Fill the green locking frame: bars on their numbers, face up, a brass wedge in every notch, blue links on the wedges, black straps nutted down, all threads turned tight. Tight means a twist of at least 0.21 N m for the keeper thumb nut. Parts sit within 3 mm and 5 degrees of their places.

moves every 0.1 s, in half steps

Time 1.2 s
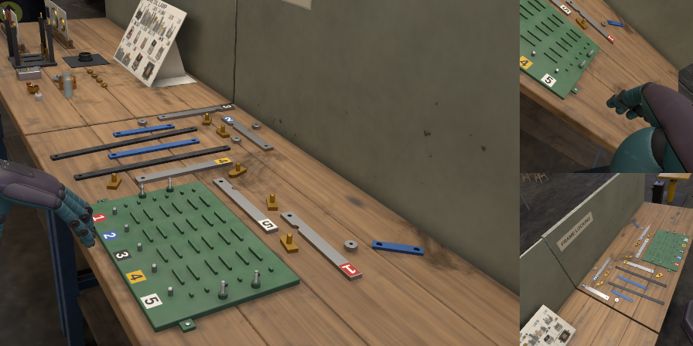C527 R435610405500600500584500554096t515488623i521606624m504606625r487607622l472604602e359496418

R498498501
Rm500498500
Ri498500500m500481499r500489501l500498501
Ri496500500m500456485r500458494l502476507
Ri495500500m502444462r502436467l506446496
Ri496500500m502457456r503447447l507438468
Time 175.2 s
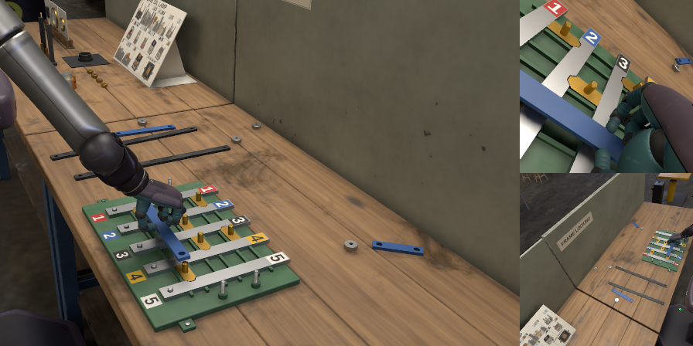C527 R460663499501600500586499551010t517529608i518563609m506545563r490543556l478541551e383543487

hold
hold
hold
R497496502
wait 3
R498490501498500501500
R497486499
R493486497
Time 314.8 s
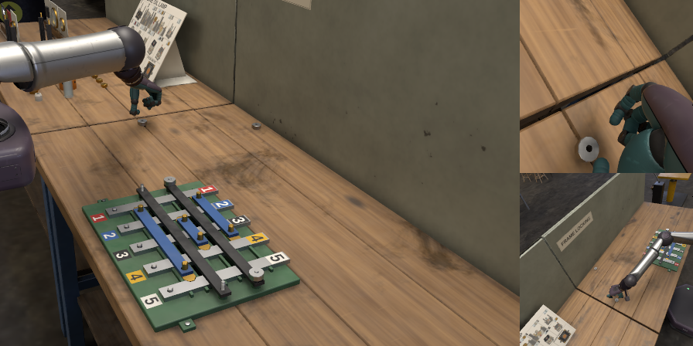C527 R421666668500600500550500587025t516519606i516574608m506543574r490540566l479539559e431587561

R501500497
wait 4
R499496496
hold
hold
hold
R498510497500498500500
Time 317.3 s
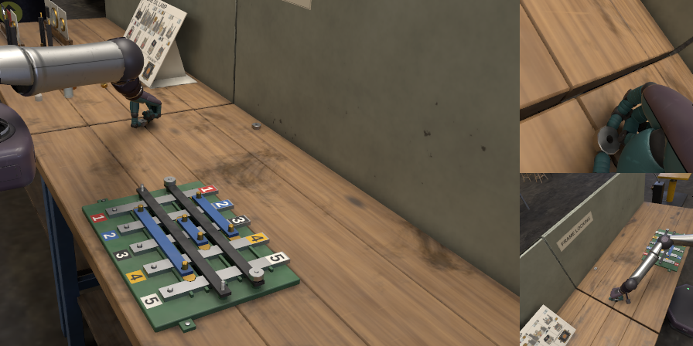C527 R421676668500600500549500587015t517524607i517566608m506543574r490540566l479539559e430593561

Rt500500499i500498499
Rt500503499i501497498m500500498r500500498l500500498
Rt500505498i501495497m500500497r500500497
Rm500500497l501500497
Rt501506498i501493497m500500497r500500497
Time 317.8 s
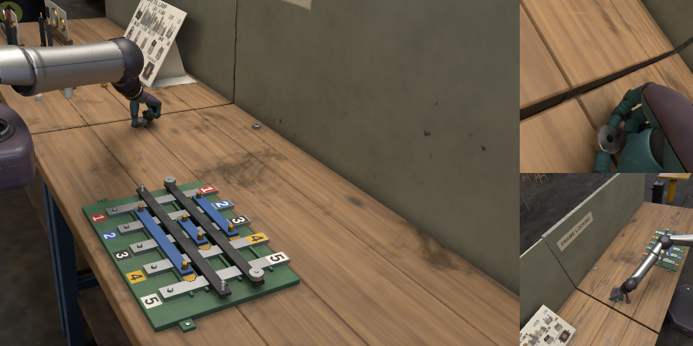C527 R421676668500600500549500587013t517526606i518565608m506543571r490540563l479539557e430593561

Rm500500497r500500497l501501498
Rm500500497l500500498
Rt500505498m500500497r500500497l500500498
hold
Rm500500497r500501497l500501498
R499494496
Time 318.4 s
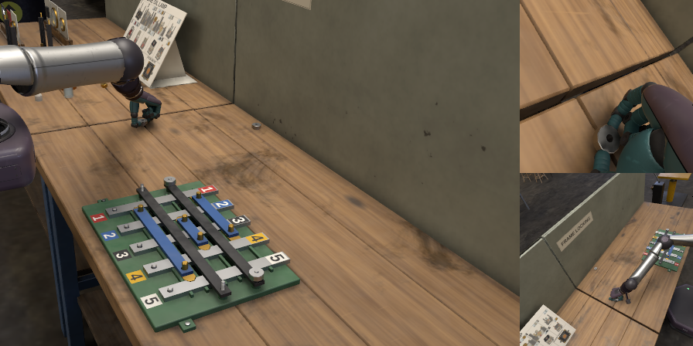C527 R421676668500600500549500587013t518527606i517565608m506543567r490540559l479540554e430593561

R499488496m500500497l500501498
R503472486500502500500m500501498r499501498
R509452473500504500500
R520432446500506500500
R529418416500508500500m500501499r500502499l500501499
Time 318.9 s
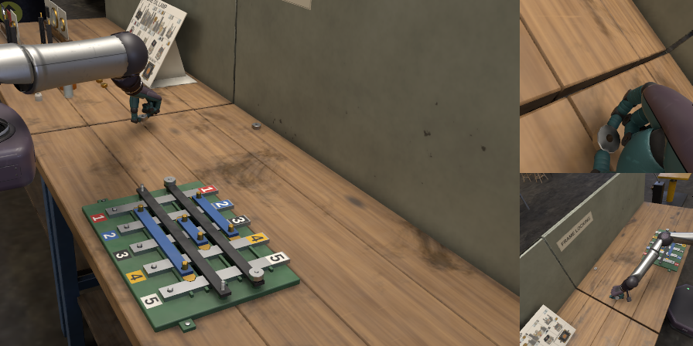C527 R422670664500600500550499586013t518527606i517565608m506544563r490541557l479541552e434588558

R541424387500512500500e581430416
R547442367498514501500e582440403
R552466356498514501500e578454394
R554484352498516501500e571460389
R554496350498516501500e562468387
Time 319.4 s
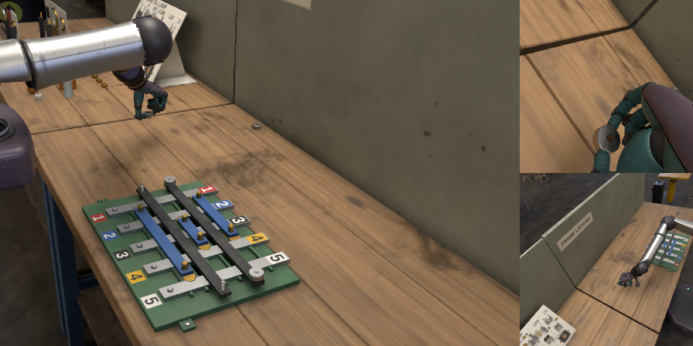C527 R431659639501600501558499581014t518527606i517565608m506545563r490543556l478542551e450576538

R554498350498516501500e555470383
R553500348498516501500e546472381
R552498349500516500500e541472373
R552500349500516500500e533474371
R553498351500516500500e525474367
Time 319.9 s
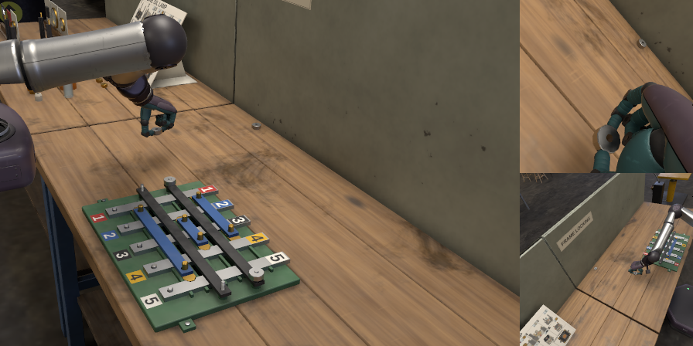C527 R442659608501600501567499574014t518527606i517565608m506545563r490543556l478542551e460570512

R554500350498516501500e515474366
R554498352498516501500e505474365
R554500352498516501500e496474362
R554500352500516500500e486474358
R553500351500516500500e475472356
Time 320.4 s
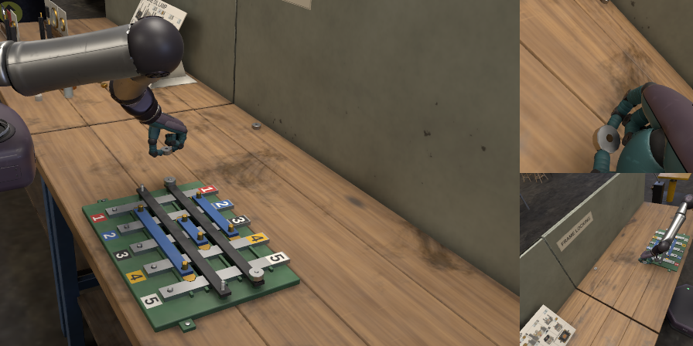C527 R452659580500600501574499567014t518527606i517565608m506545563r490543556l478542551e461564484

R553498351500516500500e463470359
R551500352498516501500e452470362
R554498352498516501500e441468366
R552500353498516501500e432466375
R554498352500516500500e422464381
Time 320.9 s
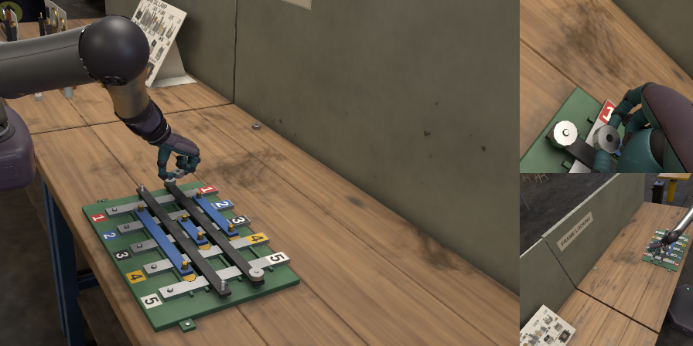C527 R464659546500600500582500557014t518527606i517565608m506545563r490543556l478542551e450558455

R552500353500516500500e417464392
R554498352500516500500e413462404
R552500353500516500500e413460418
R552498353500516500500e415460432
R552498353499516498500e419460446
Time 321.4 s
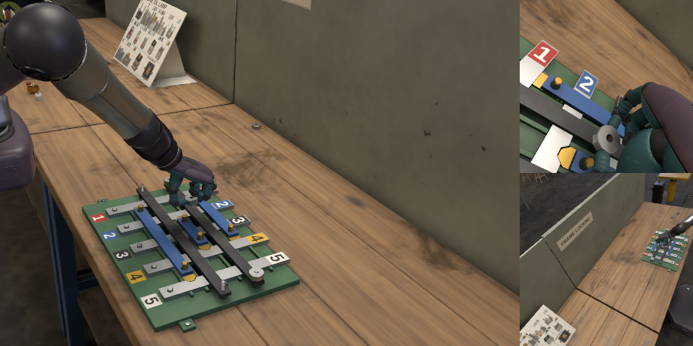C527 R475659515500600501588500547014t518527606i517565608m506545563r490543556l478542551e432550435

R552498353499516498500e426462460
R554498352500516500500t498505498e435460473
R552500353500516500500e446462483
R552498353500516500500e460464493
R553498355500516500500e472468501
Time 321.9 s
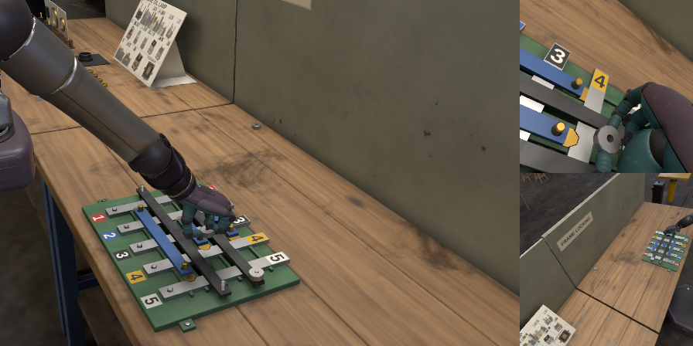C527 R486659485500600500593500537014t516527607i517566608m506545563r490543556l478542551e419543429

R550500362500514500500e486474507
R545506375499514498500
R535512400499510498500
R525516429499508498500
R516514459
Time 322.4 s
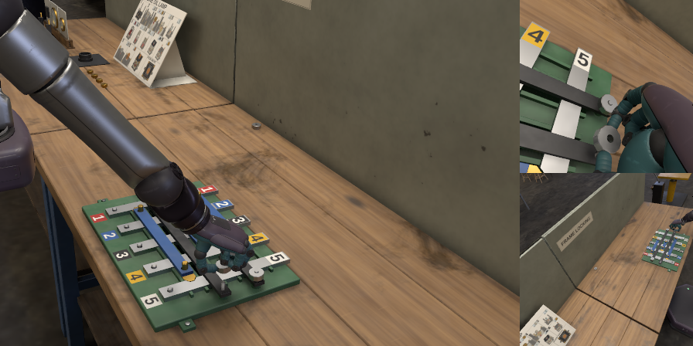C527 R495661460500600500596499528014t516527607i517566608m506545563r490543556l478542551e418540430

R507508481
R501502494
Rt501505498i501492498
hold
hold
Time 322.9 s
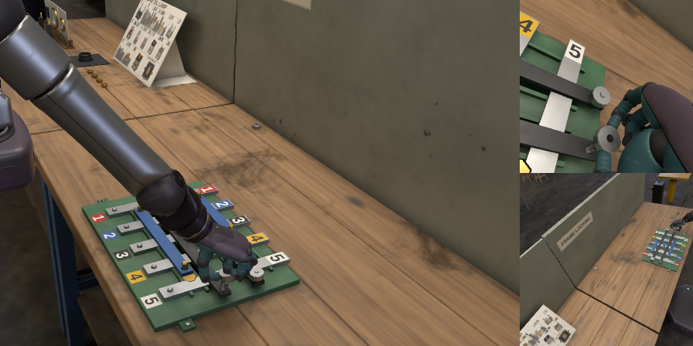C527 R496662457501600500596499528014t516527607i517566608m506545563r490543556l478542551e418542429

hold
hold
R496500505
hold
hold
hold
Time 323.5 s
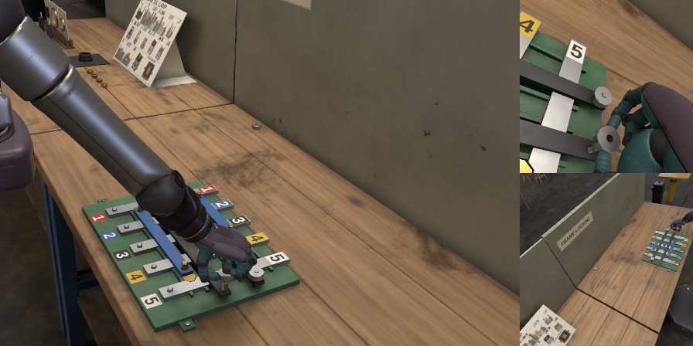C527 R496663458501600500596499527014t516527607i517566609m506545563r490543556l478542551e418542429

R494502499
R493506497
R492512496
R494516499
R497518499
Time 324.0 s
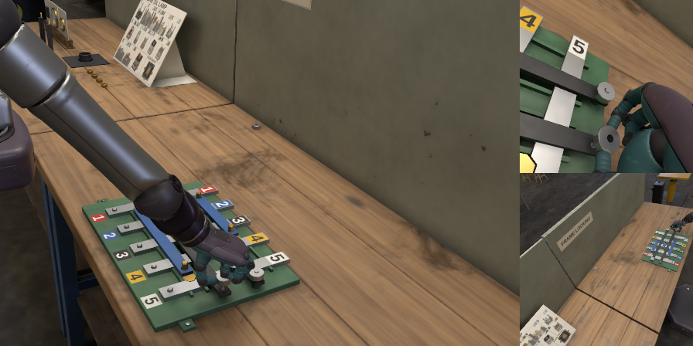C527 R495665457501600500596499528014t516527607i517566609m506545563r490543556l478542551e417544427

R498516501
R498510501
R498504501
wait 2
R498496504t501504498i501494497
R494494506t500501499i500498499
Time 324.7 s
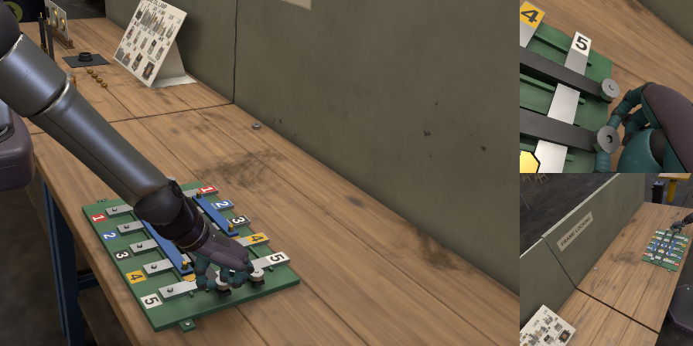C527 R495667457501600500596499528014t517527607i517565609m506545563r490543556l478542551e417547425

Rt500499500i500501500
R494496506501500502500t500497500i500503500
Rt500494501i500504500
Rt498486504i498517503m500499505r500498504l500499504
Rt497487506i497518506m500499506r500499504l500499503
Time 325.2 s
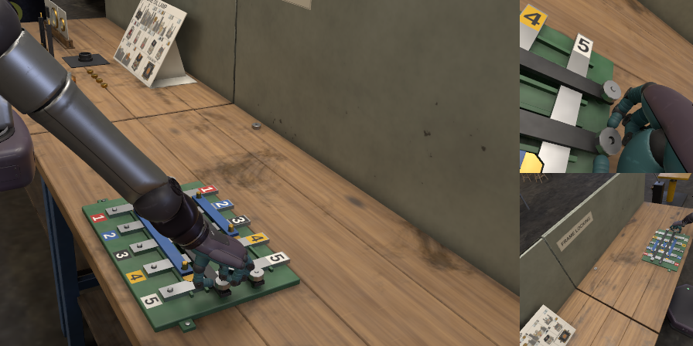C527 R494666458500600501596500528024t516520608i517572610m506545563r490542556l478541551e417546426

Rt498491505i498512505m500500506r500498507l501498506
Ri500503503m500500506l500500503
R496498501m500500505r500500504l500500503
R478498495t500499501i500499500m500499504r500500502l500500502
R461498487t501499501i500499500r500500502
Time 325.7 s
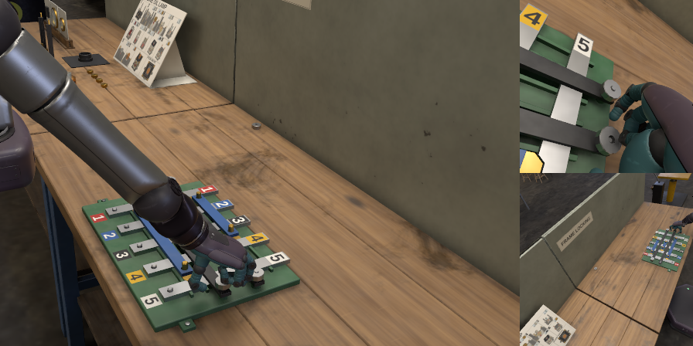C527 R493666458500600501596500528038t514511614i515584615m506544573r490541564l478540557e417546426

R459498470m500500501
R465498458m500500501r500500502l500500501
R465500458
R456500469i500493499
R451500499i501491499l501499501
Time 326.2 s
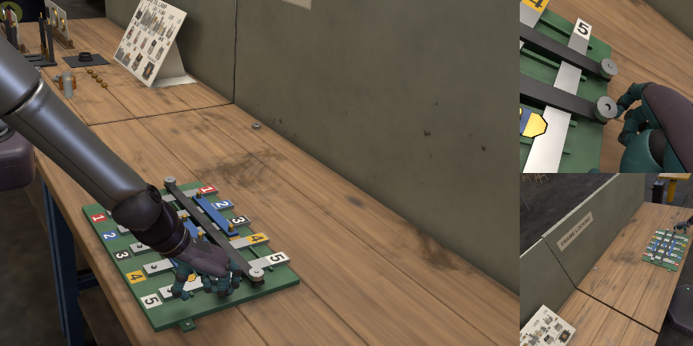C527 R486666451500600500596500527041t515510614i514588615m506544574r490541566l478540559e409545422

R454498525i502491499
R471498547
R488500563
R513504561
R536508541i501505502
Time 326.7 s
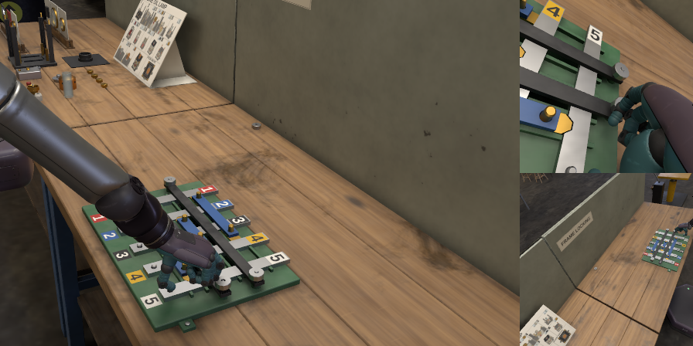C527 R481665458501600501596498527035t515510614i515576613m506543574r490541566l479539560e404547419

R545508506i501506502
R543506479i500508502
R528502455i498507501
R511500440i498508501
R487500439i496503500
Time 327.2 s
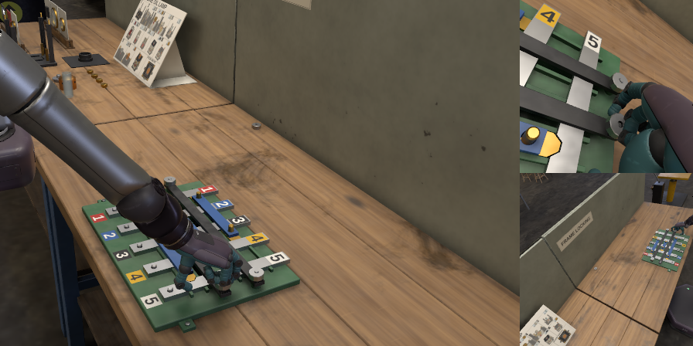C527 R488666458500600501596499529041t515510614i519588616m506544574r490541566l479539560e411546423

R464500459i496494500
R452498496i498490500
R454498525i500490499
R471498547i501493499e479518483
R488500563i501493499e501520490
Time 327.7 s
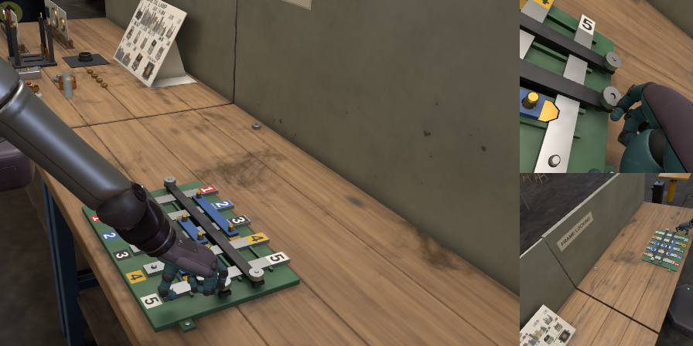C527 R481666451500600500597500526039t515510614i514585615m506544574r490541566l479539560e404546419

R513502561
R535506539i500504501
R547506505i500505501
R545506478i499508502
R530502454i498508501
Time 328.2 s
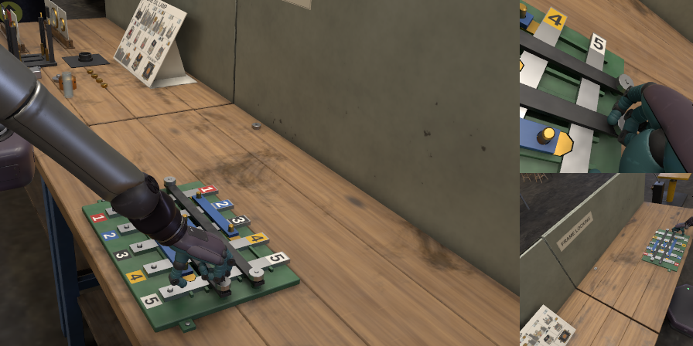C527 R486666460500600501596499529036t515510614i517578614m506544574r490541566l479539560e410547421

R513500439i497508501
R485502438i497503500
R464502459i497494500
R451500494i499492500
R456498524i500492500
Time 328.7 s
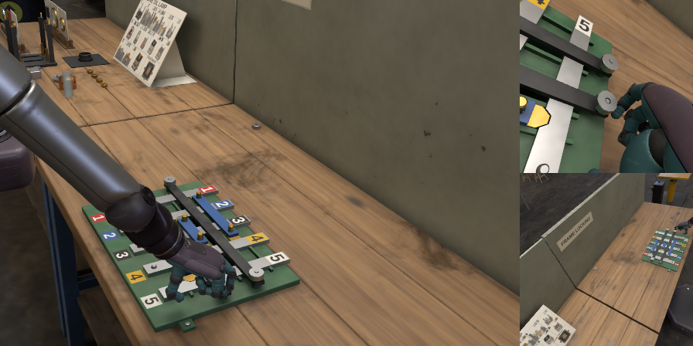C527 R484666450500600501596500527041t515510614i513588615m506544574r490541566l479539560e407545420

R471498547i501493499
R490500561i501494499
R516502557
R536504536498498501500i500503501
R547504505i500505501
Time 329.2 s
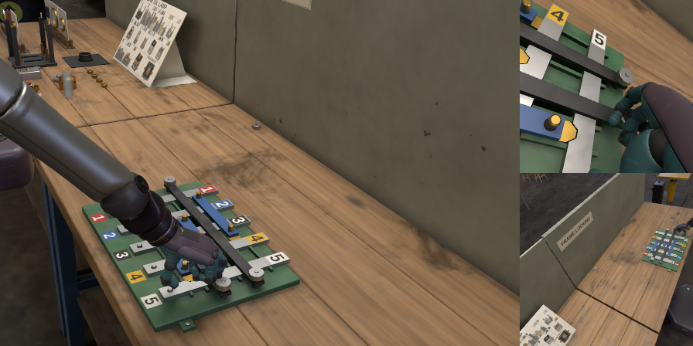C527 R482665459501600501596499527035t515510614i515576614m506544574r490541566l479539560e406548419

R545504478i499508501
R531502453i498509501
R512502437i497509501
R485502438i497503501
R462502460i497494500
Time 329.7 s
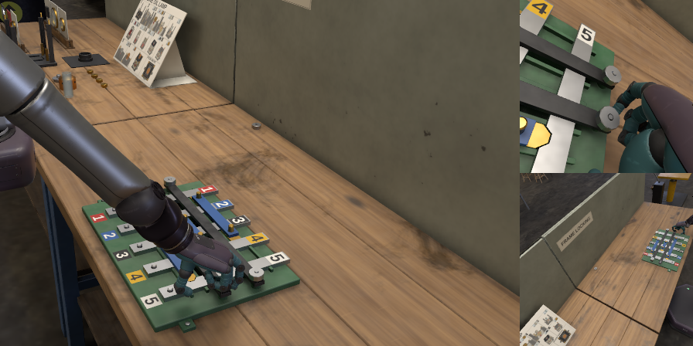C527 R488666453500600500596500528043t515510614i514593615m506544574r490541566l479539560e410546422

R453500495i499491500
R456498524i500492500
R473500546i501493500e479518483
R490500561i501494500e501520490
R516504557i500499500e527516504
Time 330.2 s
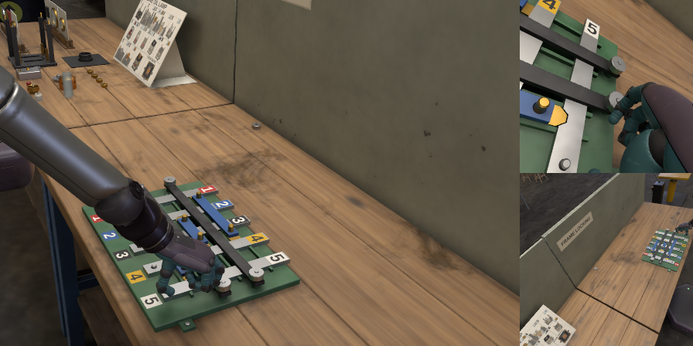C527 R480666455501600500597499526036t515510614i515578615m506544574r490541566l479539560e403548418

R536504536i500504500e548506519
R547504505i500505500
R545504478i499508501
R530502454i498508501
R512502437i497509501
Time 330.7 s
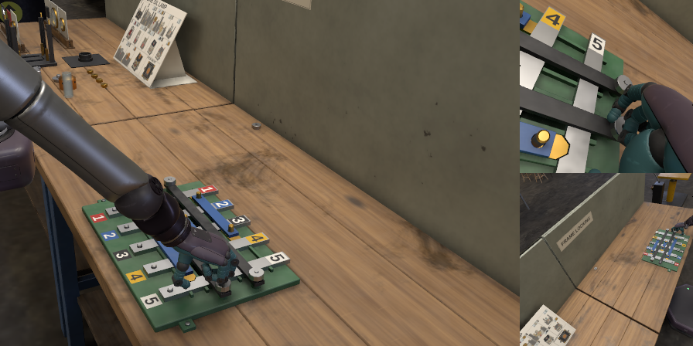C527 R487666459501600501596499529039t515510614i517584615m506544574r490541566l479539560e411547422

R485502438i497503500
R465502458i497494500
R452500493i499491500
R456498524i500492500
R472498545i501493499
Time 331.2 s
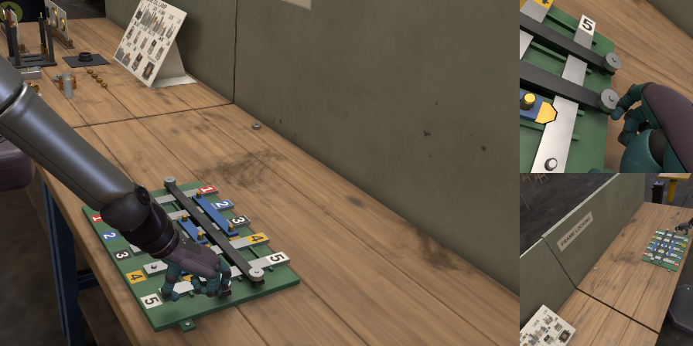C527 R482666451500600500596500527040t515510614i514585615m506544574r490541566l479539560e404547419

R491500556
R516502554
R535504535i500502501
R547504505i500504501
R547504481t500504495i500500494
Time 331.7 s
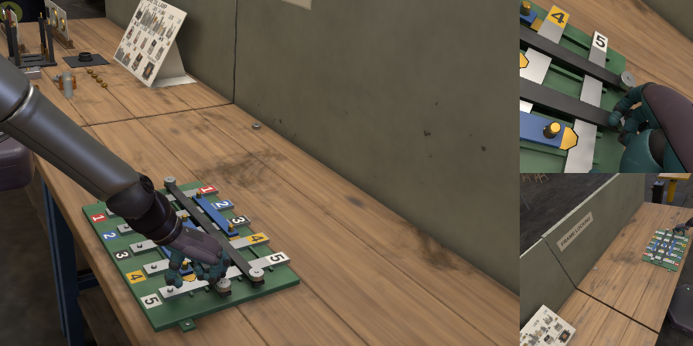C527 R484666460501600501596499528035t515510614i516576614m506544574r490541566l479539560e408549420

R547504474t501506493i500502494
R549504480t502510493i499502495
R550502482t501504496i498501499
R549500484t500504498
R536500481t500500499i498500500
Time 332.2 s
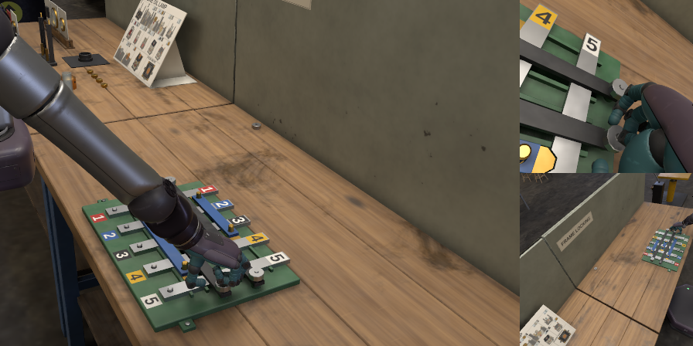C527 R493667458500600500596500528025t516518607i517573608m506544574r490541566l479539560e416547425

Rt500503499i500495499m500500499r500500499l500500499
Rt500506499i501493498m500500497r500500497l500500497
Rt500502500i500501501m499500500r500499500l500501500
Rm500500501r500500501l500500501
hold
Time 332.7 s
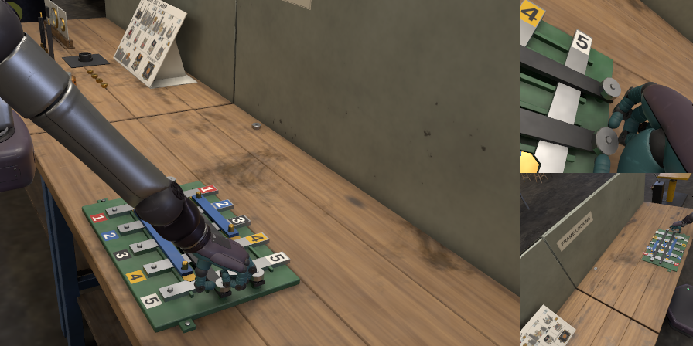C527 R495667457500600500596500527020t516522606i517571607m506543573r490540566l479539559e418547426

hold
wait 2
Rt501505500i501495500
hold
Ri500495500
Rt500498500i500495500
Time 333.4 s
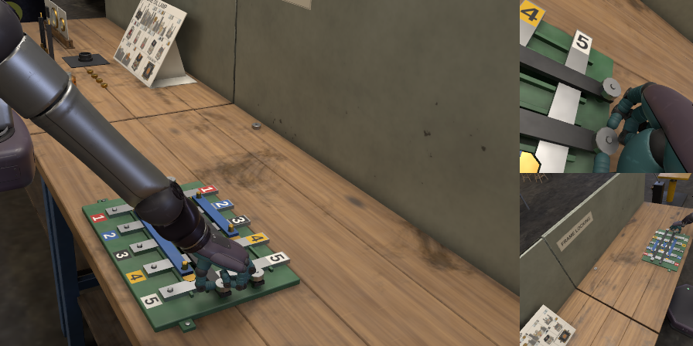C527 R495667457500600500596500527016t517524606i518568608m506544574r490540566l479539560e418547426

R499498503i500495500
Rt500499500i500499500
Rt500507498i501494497m500500499r500500498l500500499
Rt501515495i502488493m500500497r500500497l501500497
R497498502500502500500t502519493i504484490
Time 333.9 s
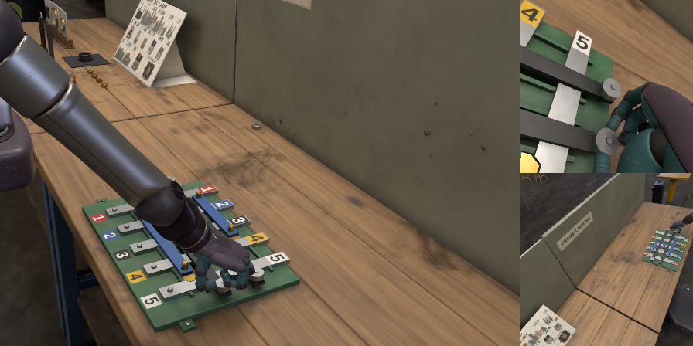C527 R495667458500600500596500527015t517525606i518565607m506544573r490540565l479539558e418547426

R498498501500514500500i503484491m500500497r500500497e487516484
R498498504500526500500t502519492i503482490m500500497r500500497l501500497
R498500504500536500500t501519492m500500497
R498500501500542500500m500500497r500500497
R498500501500544500500t503518492m500500497r500500497l500500498
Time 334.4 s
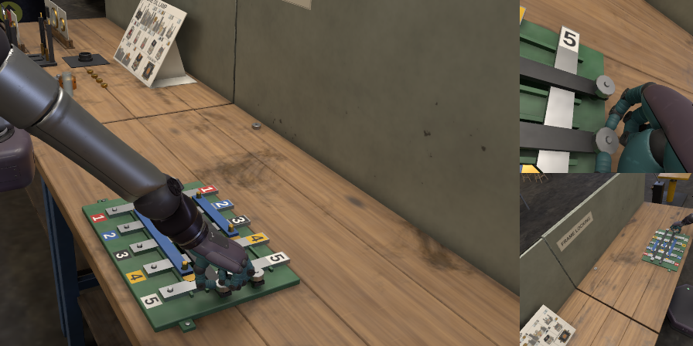C527 R495667457500600500599500510014t515526607i519565608m506544568r490540561l479539555e414552421

R498500501500544500500
R498500501500544500500m500500497r500501497l500501498
R498500501500544500500e501536487
R498500501500544500500
R498500501499544498500t507518492m500501498r499501499l500501499
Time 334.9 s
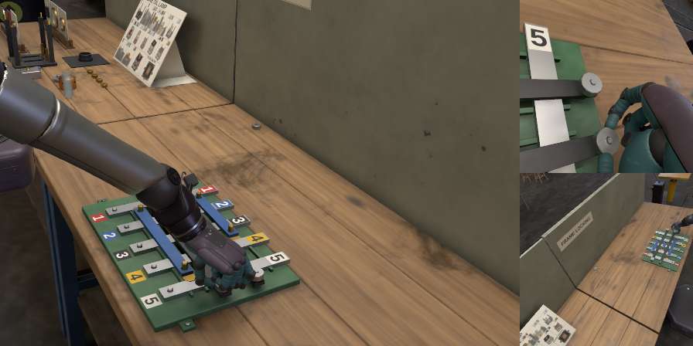C527 R494667457500600501598500480013t513526607i520565608m506544565r491541557l479540552e414559418

R498500501499544498500
R498500501500542500500e518522502
R499500503500534500500t508518492i501481490r500501499l500501499
R499500503500526500500
R499500503500520500500
